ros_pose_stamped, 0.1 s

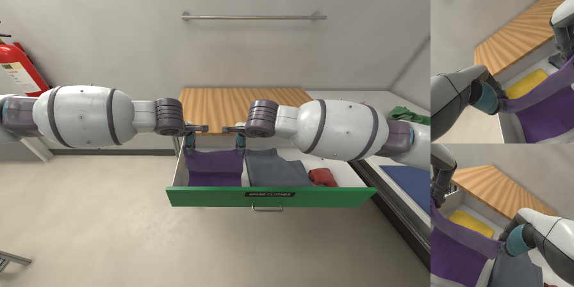R 704 -105 217, -1 0 -100, 100 0 -1, 0, tips 21 48 155, 30 65 155, 6 61 153. L 705 105 217, -3 0 -100, -100 1 3, 0, tips 20 -47 154, 31 -63 155, 7 -63 154. Base. Head 0 42. Camera 236 0 672, 74 0 -67, 0 -100 0
right_pose: {position: {x: 0.7039, y: -0.1047, z: 0.2168}, orientation: {x: -0.706, y: -0.709, z: 0.004, w: 0.006}}
right_gripper: {position: 0.0000}
right_thumb: {thumb_x: 0.0207, thumb_y: 0.0477, thumb_z: 0.1548}
right_index: {index_x: 0.0296, index_y: 0.0646, index_z: 0.1555}
right_middle: {middle_x: 0.0057, middle_y: 0.0613, middle_z: 0.1532}
left_pose: {position: {x: 0.7054, y: 0.1054, z: 0.2174}, orientation: {x: 0.705, y: -0.709, z: -0.009, w: 0.010}}
left_gripper: {position: 0.0000}
left_thumb: {thumb_x: 0.0203, thumb_y: -0.0466, thumb_z: 0.1543}
left_index: {index_x: 0.0311, index_y: -0.0626, index_z: 0.1550}
left_middle: {middle_x: 0.0069, middle_y: -0.0634, middle_z: 0.1540}
base: {forward: 0.0000, left: 0.0000, turn_left: 0.000}
head: {pan: 0.000, tilt: 0.734}

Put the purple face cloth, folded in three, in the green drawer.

right_pose: {position: {x: 0.6969, y: -0.1048, z: 0.2111}, orientation: {x: -0.705, y: -0.709, z: 0.008, w: 0.010}}
right_thumb: {thumb_x: 0.0257, thumb_y: 0.0864, thumb_z: 0.1380}
right_index: {index_x: 0.0286, index_y: 0.0396, index_z: 0.1442}
right_middle: {middle_x: 0.0067, middle_y: 0.0526, middle_z: 0.1490}
left_pose: {position: {x: 0.6979, y: 0.1055, z: 0.2122}, orientation: {x: 0.705, y: -0.709, z: -0.012, w: 0.012}}
left_thumb: {thumb_x: 0.0258, thumb_y: -0.0838, thumb_z: 0.1376}
left_index: {index_x: 0.0279, index_y: -0.0388, index_z: 0.1438}
left_middle: {middle_x: 0.0070, middle_y: -0.0533, middle_z: 0.1489}
base: {forward: 0.0001, left: -0.0001, turn_left: 0.000}
head: {pan: 0.000, tilt: 0.732}
